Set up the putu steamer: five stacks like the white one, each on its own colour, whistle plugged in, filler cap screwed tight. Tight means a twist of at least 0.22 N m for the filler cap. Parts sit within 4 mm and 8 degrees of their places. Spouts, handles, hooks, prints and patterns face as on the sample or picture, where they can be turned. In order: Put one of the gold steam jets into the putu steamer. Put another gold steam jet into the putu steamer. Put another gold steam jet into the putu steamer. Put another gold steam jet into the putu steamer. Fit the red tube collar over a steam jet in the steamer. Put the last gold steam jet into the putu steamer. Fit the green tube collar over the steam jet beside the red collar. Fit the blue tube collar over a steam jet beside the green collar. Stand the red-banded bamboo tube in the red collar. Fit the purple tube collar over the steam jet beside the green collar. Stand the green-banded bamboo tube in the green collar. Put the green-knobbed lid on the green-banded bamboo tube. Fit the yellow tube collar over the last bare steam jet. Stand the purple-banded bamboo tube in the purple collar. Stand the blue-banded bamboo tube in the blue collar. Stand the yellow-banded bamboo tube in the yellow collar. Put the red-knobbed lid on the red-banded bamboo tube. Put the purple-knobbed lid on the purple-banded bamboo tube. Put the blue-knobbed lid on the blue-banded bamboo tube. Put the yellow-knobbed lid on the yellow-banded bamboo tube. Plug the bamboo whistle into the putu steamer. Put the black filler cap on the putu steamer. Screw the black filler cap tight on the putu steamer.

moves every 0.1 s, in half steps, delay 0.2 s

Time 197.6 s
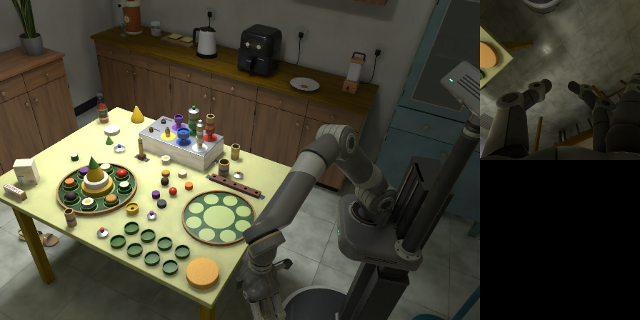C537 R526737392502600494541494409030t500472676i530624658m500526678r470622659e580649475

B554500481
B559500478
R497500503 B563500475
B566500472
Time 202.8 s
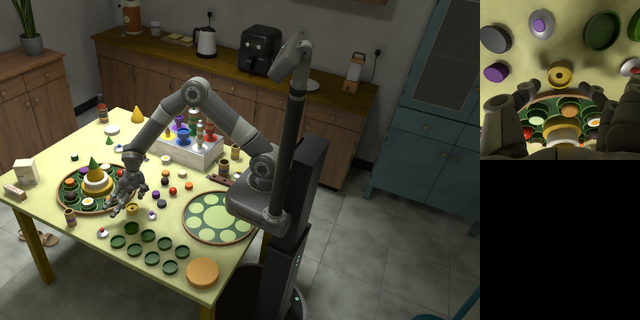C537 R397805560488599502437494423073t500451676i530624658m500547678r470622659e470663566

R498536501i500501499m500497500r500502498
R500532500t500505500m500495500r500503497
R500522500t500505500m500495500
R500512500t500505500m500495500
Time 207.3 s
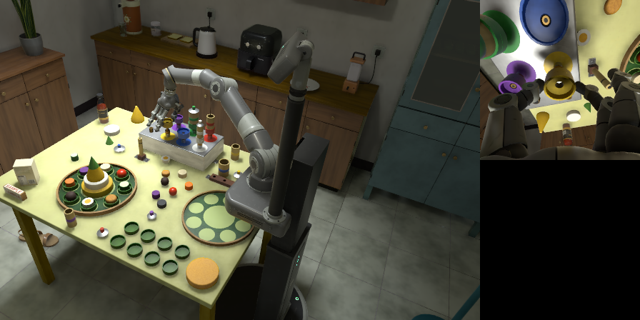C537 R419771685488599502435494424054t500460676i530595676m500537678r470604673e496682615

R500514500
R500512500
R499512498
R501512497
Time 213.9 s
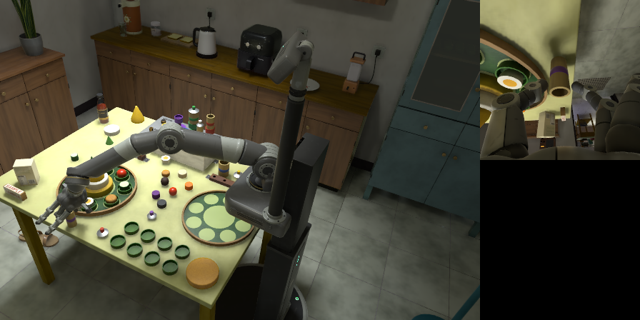C537 R335803533463591518446494416043t500466676i530624657m500532677r470624658e449698538

Rt500505500
Rt500501500m500500501
Rt500503499i500499501m500495499r500499500
R501498502t500506498i500495504m500489497r500496504
R501486502t500507498i500491508m500486496r500492506
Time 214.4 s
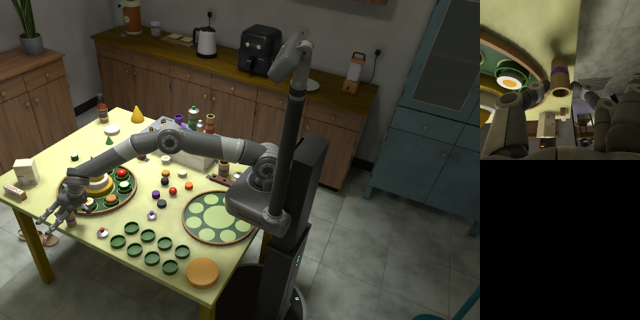C537 R335803533463591518446494416037t500470676i530624657m500530678r470624658e449699538

R503470507t500507498r500492506
R513454520t500509498i500492506m500487497r500492506
R520440535i500492506r500492505
R528432553i500492505r500492505
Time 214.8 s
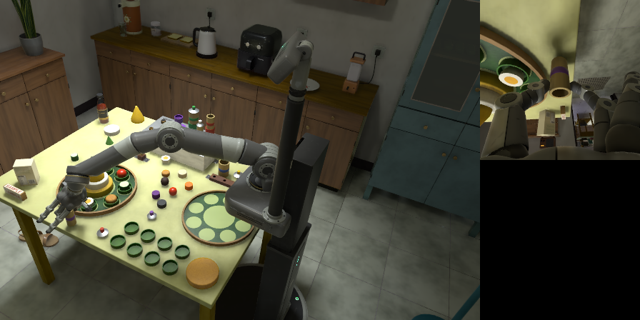C537 R335800534463591518446494416034t500470676i530617663m500528677r470615665e450696538

R536430565i500493505m500487496r500492505
R541434572i500495503r500492505
R541438574i500496503r500493504
R544444579i500499500r500496502e541442552
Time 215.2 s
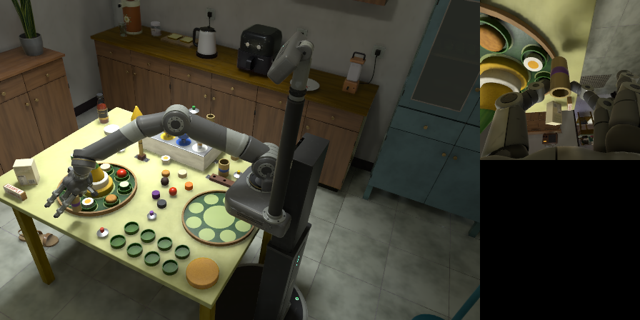C537 R341786545463591518446494416034t500471676i530608670m500528678r470606671e456680546

R545448581e541448554
R546452584i500502499r500498501
R546456584
R546460584
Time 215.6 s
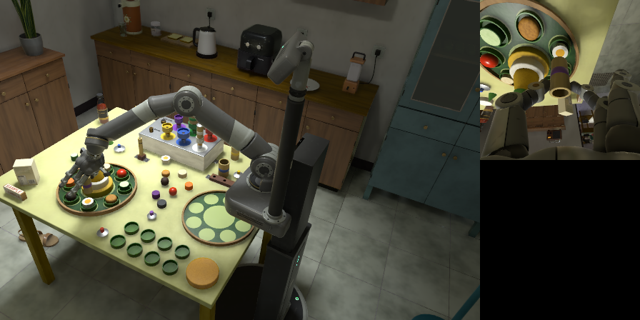C537 R351773562462591518446494416034t500471676i530603674m500528678r470599675e465666557

R547464586
R548468588
R549470590
R548474588
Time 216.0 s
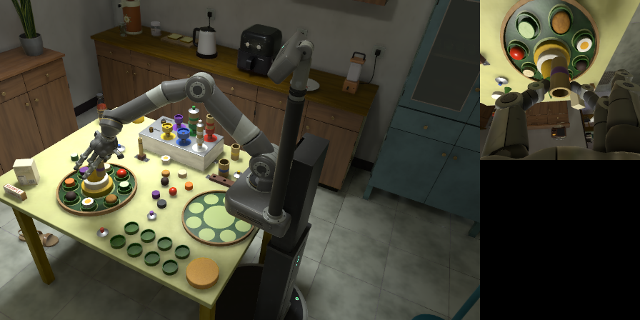C537 R361764581462591518446494416034t500471676i530606672m500528678r470598675e476656567

R549476590
R551480591
R550480592
R550484592
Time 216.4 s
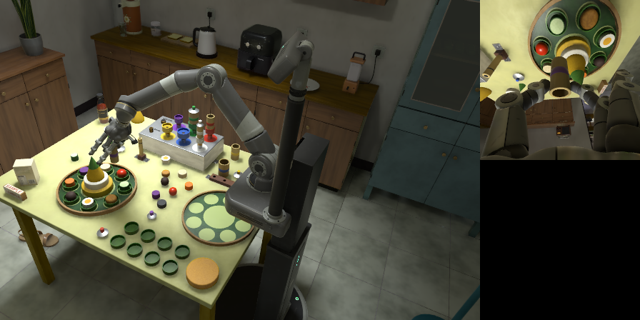C537 R372758601463591518446494416034t500471676i530606672m500528678r470598675e486651576

R549484590
R551486591
R551488591
R550490594
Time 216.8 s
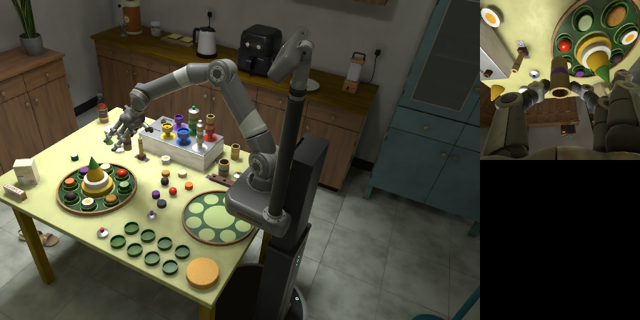C537 R384754621463591518446494416034t500471676i530606672m500528678r470598675e495649584

R550490592
R550490592
R551492591
R550494592
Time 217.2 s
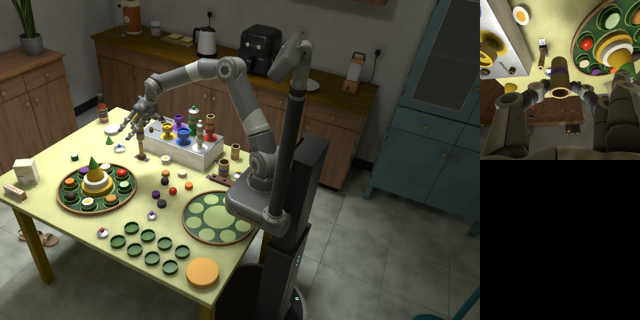C537 R395752641463591518446494416034t500471676i530606672m500528678r470598675e504649592

R550496592
R550494594
R551494591
R551494591
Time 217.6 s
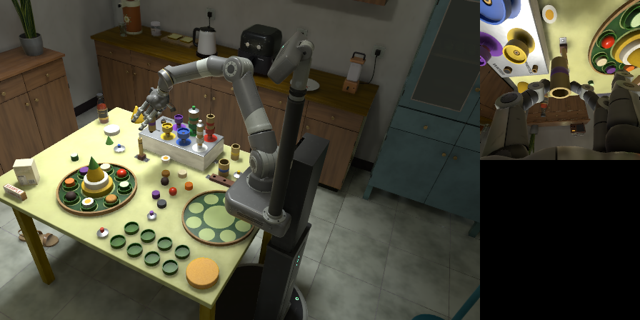C537 R406750662463591518446494416034t500471676i530606672m500528678r470598675e511653601

R550496592
R550496592
R550496592
R549500590
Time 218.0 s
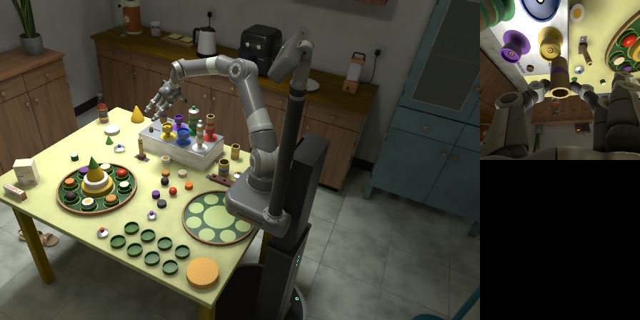C537 R418749682463591517446494416034t500471676i530606672m500528678r470598675e516659609

R546506584
R537514569
R529520551
R517524529
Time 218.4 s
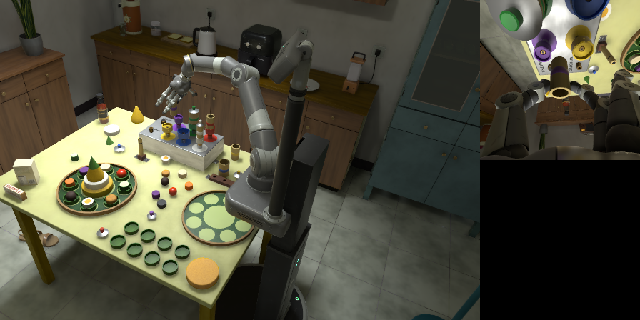C537 R428749702463591517446494416034t500471676i530606672m500528678r470598675e518668617

R506526515
R502516504
hold
hold
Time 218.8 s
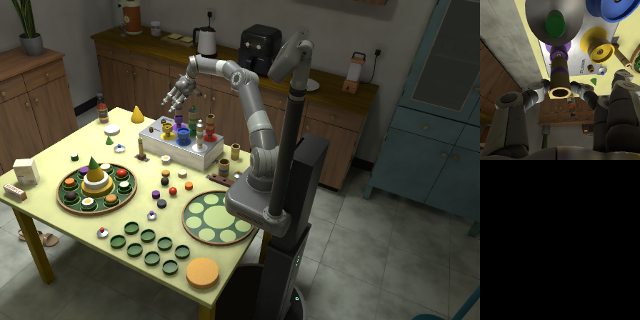C537 R433754710463591517446494416034t500471676i530606672m500528678r470598675e519675621

hold
R497510499502500499500
R497518497e506504504
R498518496
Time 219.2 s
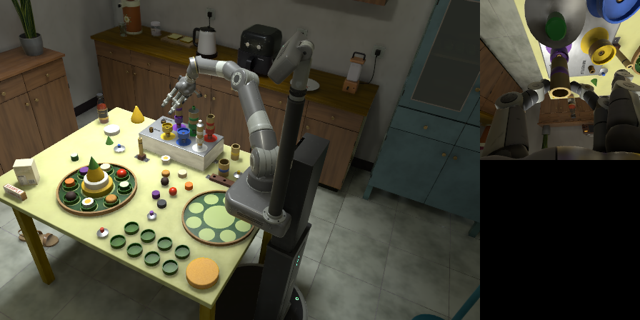C537 R433755710463591518446494416034t500471676i530606672m500528678r470598675e519675621

R500514500501502502500
R501512502
R500512500500500500500
R502514499
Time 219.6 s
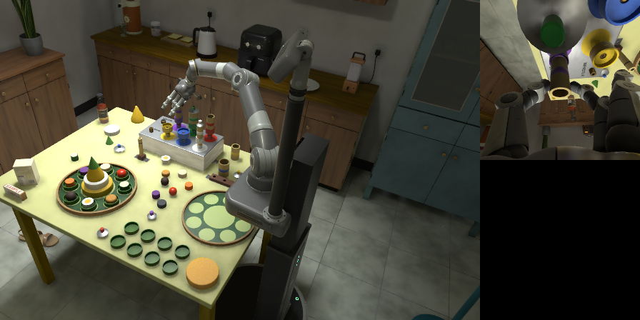C537 R432759710463591519445495416034t500471676i530606672m500528678r470598675e520675622

R502514499
R500508500
hold
hold
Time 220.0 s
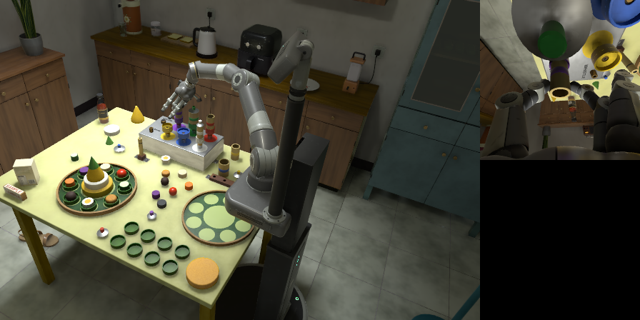C537 R433762710463591519445495416034t500471676i530606672m500528678r470598675e520676623

Rt500504499i500501499m500493498
R502500499t500499500i500501500m500499500
R500498500t500498500m500501500
R500496500t500497500i500501499m500503500
R502484499t500497500m500504500
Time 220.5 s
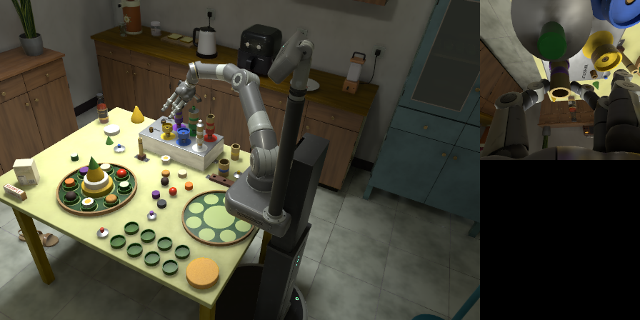C537 R433762710463591519445495417036t500469676i530605672m500529678r470598675e520676623

R505468496t500500499i500499501m500500499
R511450486499502498500t500492500i500507496m500508500r500510494
R522436475498504496500t500484500i500513491m500516500r500516490
R539434459495508494500i500508494r500516490
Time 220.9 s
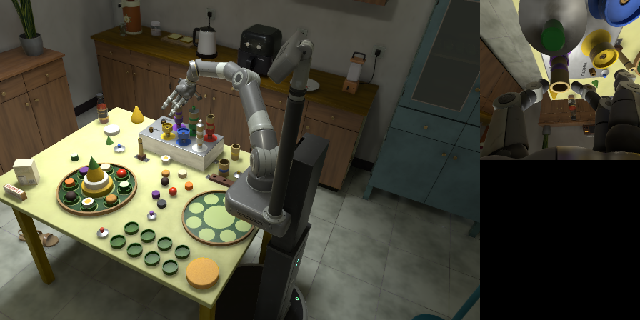C537 R433757709463591519445495417041t500467676i530606671m500531677r470598675e520674622

R553436446492510492500i500512491m500509500r500516489
R562446437491510491500r500512491
R567458433491512491500i500509493r500508493
R569472430491514489500
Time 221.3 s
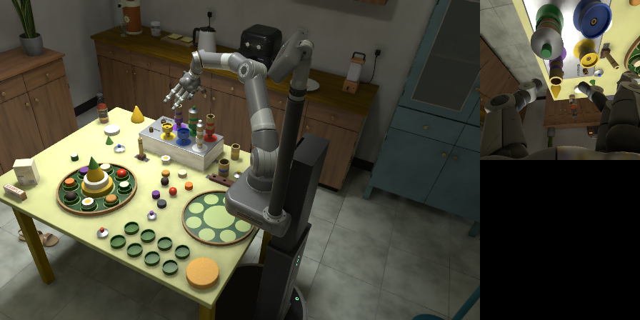C537 R443743699468593518440495420070t500453676i530616664m500546678r470619662e526660614

R572480426489512490500i500504496r500503497
R572490426489512490500r500505496
R572500426489514490500
R572512426489514490500r500503497
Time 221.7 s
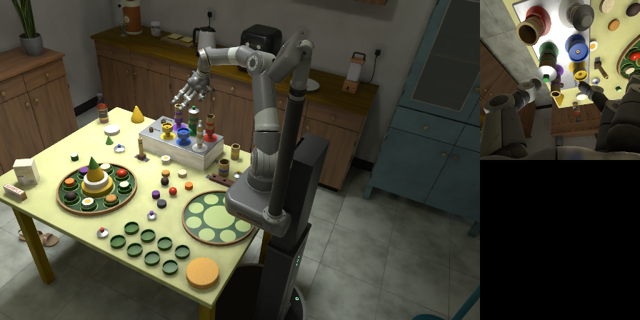C537 R458737684476596515432495427072t500452676i530623658m500546678r470621660e533645601

R572520426489512490500
R571528429487512490500
R568538432487512490500
R564550437490512491500
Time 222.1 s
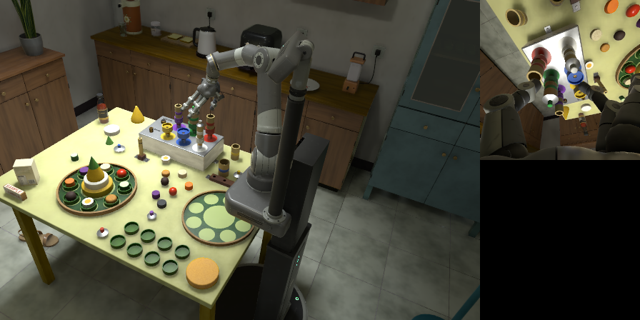C537 R474740667484598510425495434072t500451676i530624657m500546678r470625657e539636587

R560558438490512493500
R557564442490510493500
R552572449490508493500
R546582456491508495500e511510519
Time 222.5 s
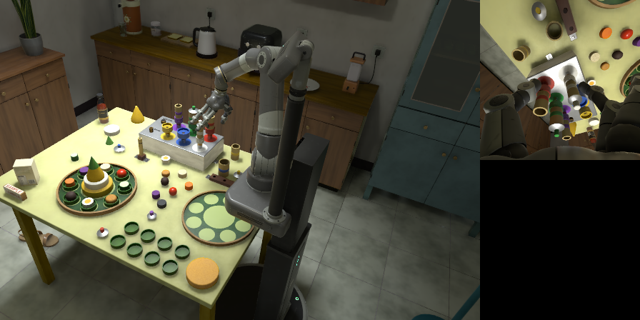C537 R489751653490599504419494442072t500451676i530624657m500546678r470625656e541631579

R539588461492508497500e509516531
R532592468494506496500e503520540
R525592473497504497500
R518588481497502499500
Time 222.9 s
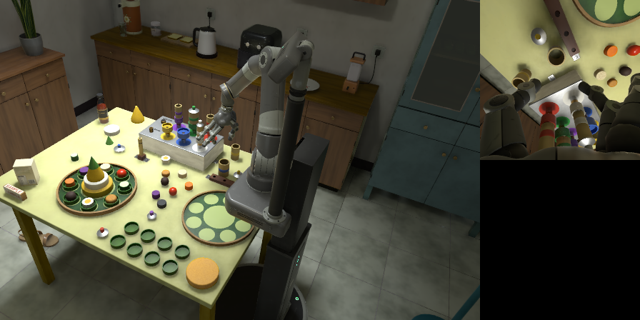C537 R498770643493600499415494448072t500451676i530624657m500546678r470625656e543633582

R510576489499502498500
R506556493
R501534497
R502516499500500500500
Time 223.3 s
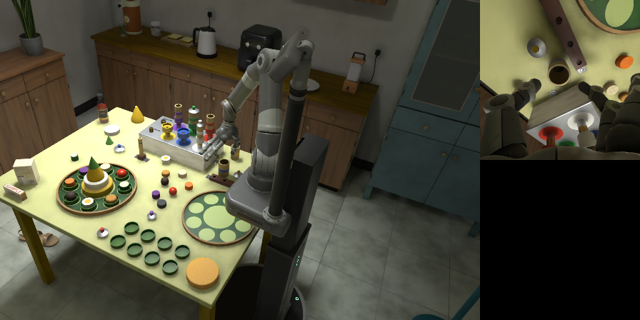C537 R502789640495600497414494450072t500451676i530624657m500546678r470625656e542639594

hold
hold
hold
R497506499
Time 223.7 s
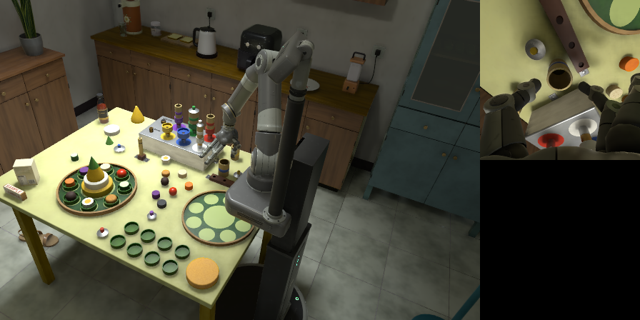C537 R502792640495600497414494450072t500451676i530624657m500546678r470625656e541642597

R498516501
R498526501
R498532501t500501500m500499500
R500532500
